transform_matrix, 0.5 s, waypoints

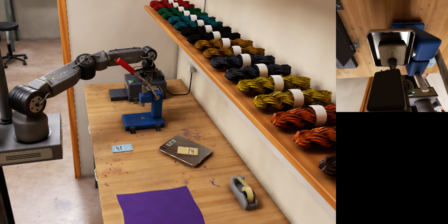R 665 289 183, 5 -3 -100, 22 -98 4, 0. Base. Camera 249 -1401 988, 26 84 -48, 96 -27 5
matrix: 0.975 0.216 0.048 0.665 0.218 -0.976 -0.032 0.289 0.040 0.042 -0.998 0.183; gripper: 0.000
base: 0.000 0.000 0.000

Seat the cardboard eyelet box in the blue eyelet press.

matrix: 0.975 0.215 0.057 0.666 0.216 -0.976 -0.023 0.288 0.050 0.034 -0.998 0.181; gripper: 0.040
